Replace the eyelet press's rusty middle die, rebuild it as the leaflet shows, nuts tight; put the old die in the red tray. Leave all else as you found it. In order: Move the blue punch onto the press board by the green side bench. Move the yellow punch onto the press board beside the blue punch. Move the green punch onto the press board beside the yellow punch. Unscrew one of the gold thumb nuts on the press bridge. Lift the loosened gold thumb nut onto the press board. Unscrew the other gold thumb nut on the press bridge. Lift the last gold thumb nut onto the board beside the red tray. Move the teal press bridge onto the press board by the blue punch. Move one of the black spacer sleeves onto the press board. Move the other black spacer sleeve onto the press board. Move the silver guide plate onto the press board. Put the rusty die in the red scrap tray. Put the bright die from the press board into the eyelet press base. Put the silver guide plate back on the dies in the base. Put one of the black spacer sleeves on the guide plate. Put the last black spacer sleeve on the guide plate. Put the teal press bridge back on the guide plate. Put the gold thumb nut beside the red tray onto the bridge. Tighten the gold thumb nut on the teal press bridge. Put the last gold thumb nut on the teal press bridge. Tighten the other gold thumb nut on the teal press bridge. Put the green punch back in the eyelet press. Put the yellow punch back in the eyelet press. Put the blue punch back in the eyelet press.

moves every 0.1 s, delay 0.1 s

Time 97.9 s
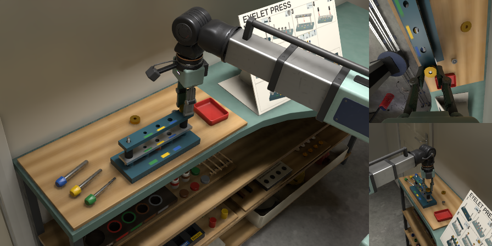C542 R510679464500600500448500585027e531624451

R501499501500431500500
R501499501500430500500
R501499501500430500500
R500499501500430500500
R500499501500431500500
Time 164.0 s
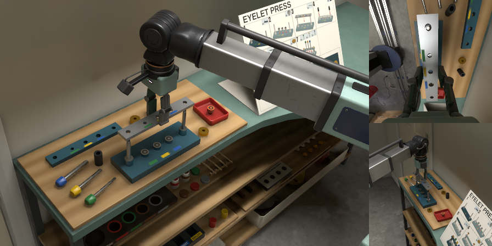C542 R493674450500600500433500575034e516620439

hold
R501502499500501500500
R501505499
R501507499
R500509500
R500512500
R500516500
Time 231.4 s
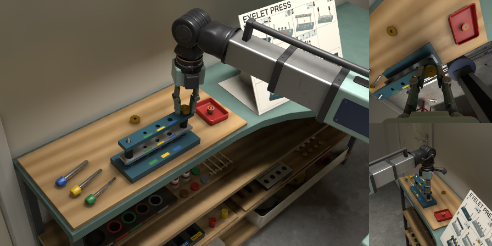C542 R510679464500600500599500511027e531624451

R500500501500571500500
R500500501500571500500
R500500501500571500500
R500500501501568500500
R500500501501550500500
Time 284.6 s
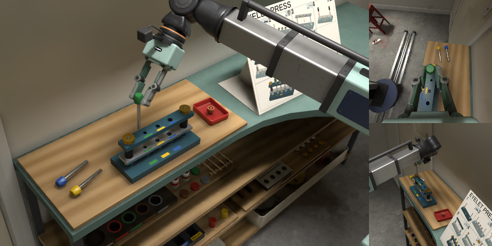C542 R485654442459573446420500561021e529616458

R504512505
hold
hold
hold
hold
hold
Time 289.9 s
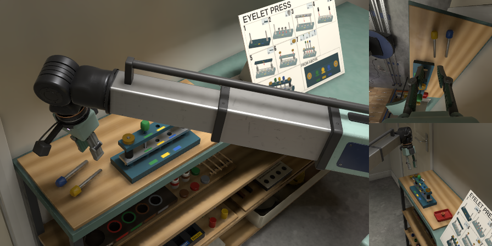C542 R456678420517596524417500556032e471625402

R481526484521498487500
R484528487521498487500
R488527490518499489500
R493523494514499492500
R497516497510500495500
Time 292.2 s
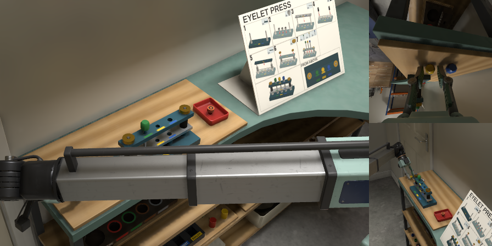C542 R447703413537574557416500555032e451658381

R500500500501500500482
hold
hold
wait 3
R500496500
R500487500500500500490
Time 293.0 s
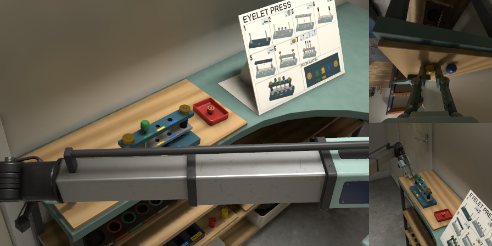C542 R447703413537573557416500555021e451658380

R502473502
R504457504
R509445508
R515439513
R519441516498501500500
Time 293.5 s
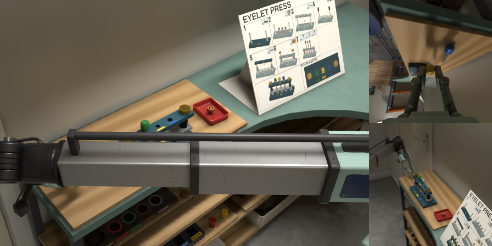C542 R449689415537574557416499555021e452648381

R521449518496501502500
R520459517492501504500
R520467517488501508500
R519472516483501510500
R520474517481501512500
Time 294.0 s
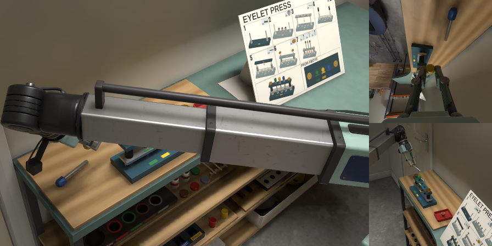C542 R458669422531583547417500556021e465623393

R520475517480501513500
R521476518479501513500
R522478518479501513500
R523479520479501514500
R524481520479501514500
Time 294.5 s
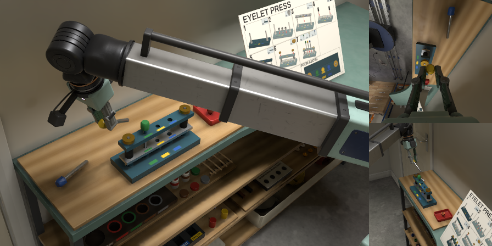C542 R467660429514597520418500557021e483608412

R525482521479501514500
R525483521480501514500
R525484522480501513500
R526486522480501513500
R526488523479501514500
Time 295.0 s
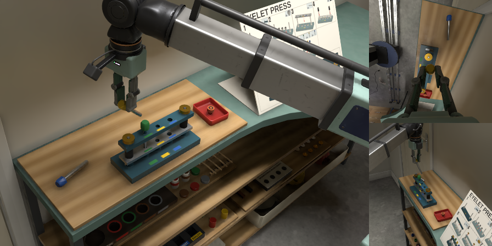C542 R477653437494599492419500558021e504601433

R527491523479501514500
R528494523479501514500
R527498523480501514500
R527503523480501514500
R524510521480501514500
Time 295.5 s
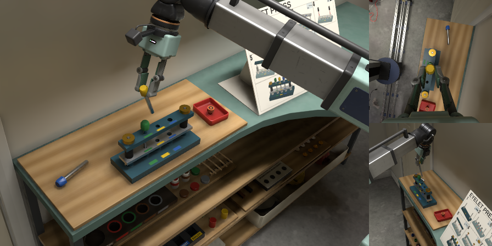C542 R488651445475591467419500559021e520603449

R520517518481501513500
R514520513483501512500
R509518507487501509500
R505513503491501506500
R502508501
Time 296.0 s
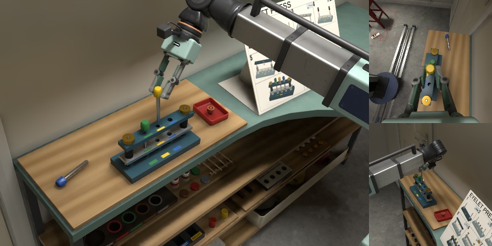C542 R495657451460575448420500560021e536616465

hold
hold
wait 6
R500502500
R500505501500500501500
R500507501
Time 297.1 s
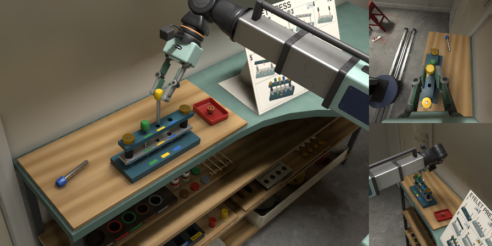C542 R495659451459573446421500561021e538620466

R500509501
R500514500
R500521500
R500528500
R500533500
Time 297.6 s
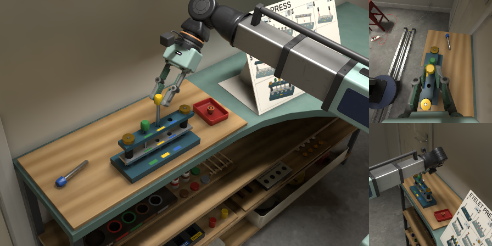C542 R495664451458573446420499561021e538624466

R500531500
R500526500
R500520500
R500515500
R500510500
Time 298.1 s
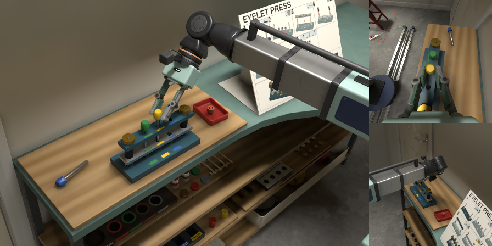C542 R495675451458573446420499561021e538634466

hold
hold
hold
R500500500500500500511
hold
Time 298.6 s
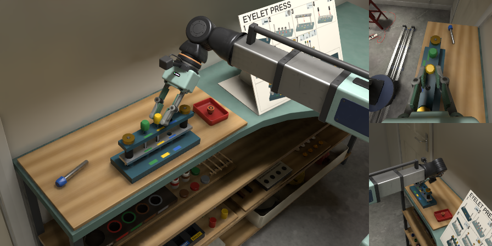C542 R495677451458573446420499561021e538636466

hold
hold
R500499500
R500491500
R500482500
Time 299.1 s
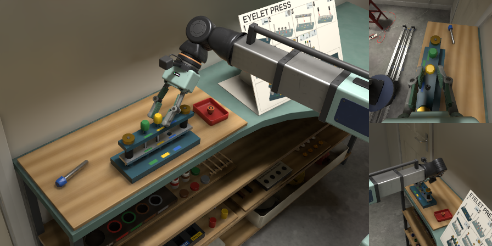C542 R495677451458573446420499561032e538636466

R499474499501500499500
R497471498504500497500
R489472493509499494500
R480478488514499490500
R470485482517499488500
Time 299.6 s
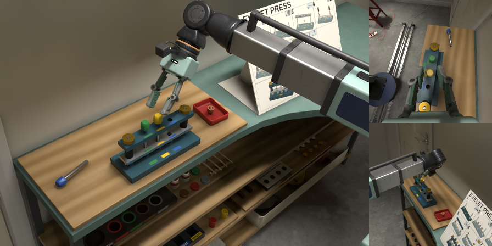C542 R493667450461578450420499560032e536626464

R465493478519499486500
R462499477520499486500
R461502476521499486500
R461505476521499486500
R461508476521499486500
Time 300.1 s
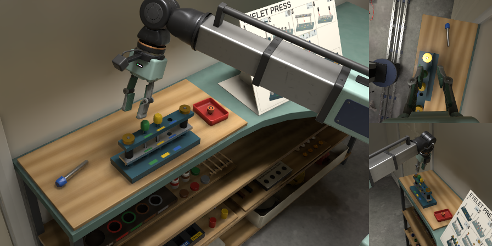C542 R478665442480594473419500559032e514615448

R461510477521499486500
R462512477522499486500
R462513477522499486500
R463514477522499487500
R463516477521499487500
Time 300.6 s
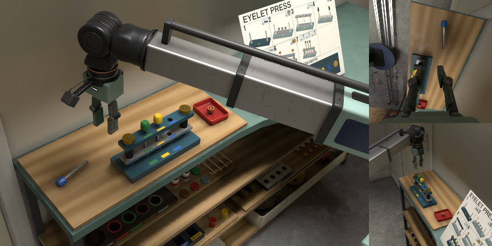C542 R462670433501600502418500558032e488615427

R464517478521499487500
R464520478521499486500
R465522479522499486500
R467525480522499486500
R469528481522499487500
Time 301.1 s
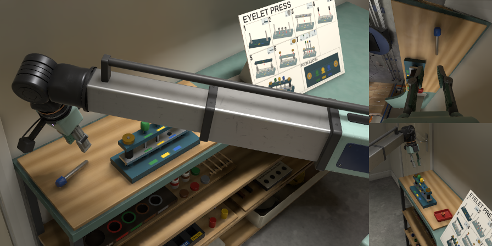C542 R447678425521593531418500557032e463624406

R474530484521499487500
R478532487520499488500
R485529491516499490500
R492523495512499493500
R497514497507499496500
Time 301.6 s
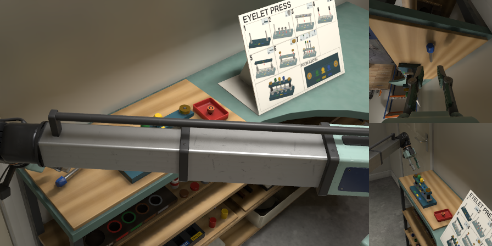C542 R438690420536576554417500555032e443643389

R499507499
hold
hold
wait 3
R500505501
R501511501500501499500
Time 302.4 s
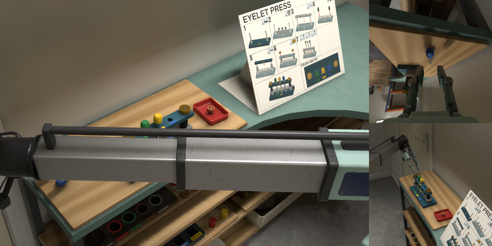C542 R437692419537573557416500555032e441649385

R501520502
R500525501
R500525501
R500521500
R500514500
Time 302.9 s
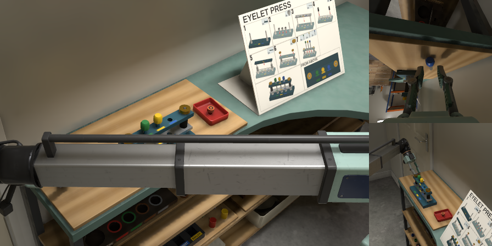C542 R437700420538573557417500556032e440656386

hold
hold
hold
hold
R500500500500500500482
hold
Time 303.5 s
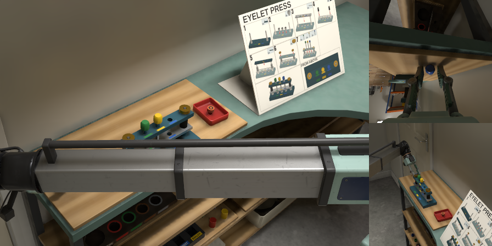C542 R437703420538573557417500555032e440659386

hold
hold
hold
hold
R500498500
R500491500499500501490
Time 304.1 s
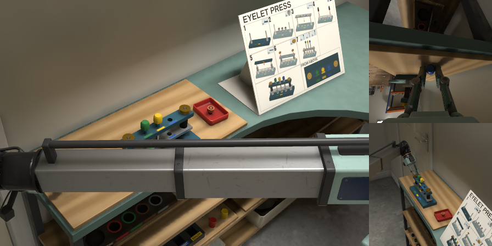C542 R437703420538573557417500555021e440659386

R501481500498500502500
R503467501492500505500
R506454503487501508500
R512447507482501511500
R517444510480501513500
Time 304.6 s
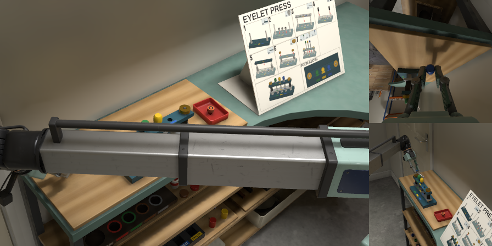C542 R438692420534580550417500556021e443648389

R524445514479501513500
R529447518479501513500
R533451521478501514500
R536455523478501514500
R540459525478501514500
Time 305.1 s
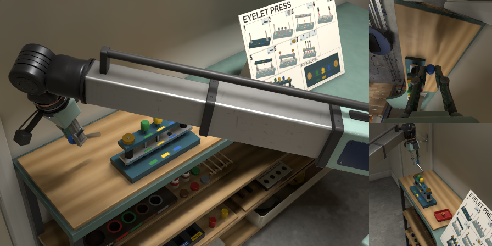C542 R449670426516596523418500557021e462620407

R543462527479501514500
R545465528479501514500
R546469529479501514500
R548473530479501514500
R549476531479501514500
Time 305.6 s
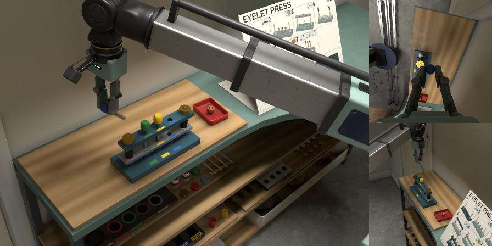C542 R467656437495600494419500558021e490605430

R550481532479501514500
R551485533479501514500
R552491534479501514500
R552498534479501514500
R547510531479501514500
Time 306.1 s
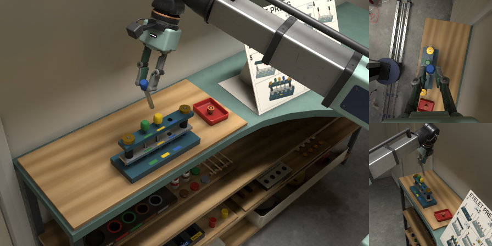C542 R491649451473589463420500559021e526604458

R540520526481501513500
R528525518484501511500
R516524511489501508500
R507517505
R503509502497500502500
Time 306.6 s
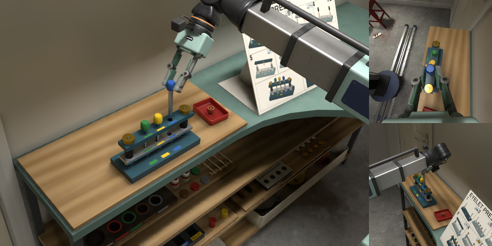C542 R502657458460575447420500560021e542616470

hold
hold
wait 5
R499502500
R499505500
R499508500
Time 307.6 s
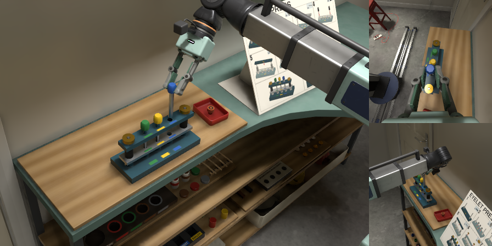C542 R502659458459573446420500560021e544619472

R500509500
R500514500
R500520500
R500528500
R500533500
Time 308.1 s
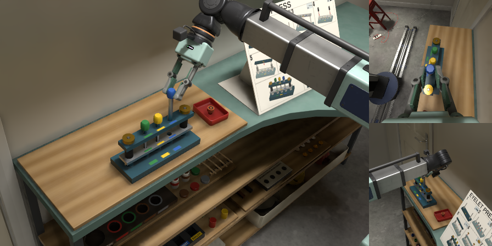C542 R502664458459573446420500560021e544624472

R500531500
R500526500
R500520500
R500515500
R500510500
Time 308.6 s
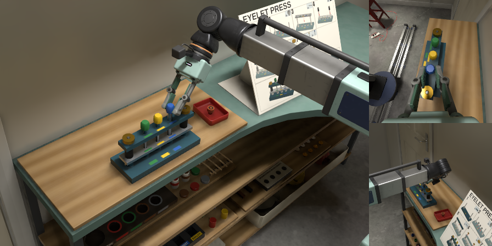C542 R502675458459573446420500560021e544633472

hold
hold
hold
R500500500500500501515
hold
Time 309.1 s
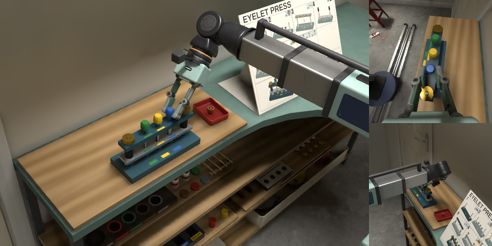C542 R502677458459573446420500560021e544635472

hold
hold
R500499500
R500492500
R500482500
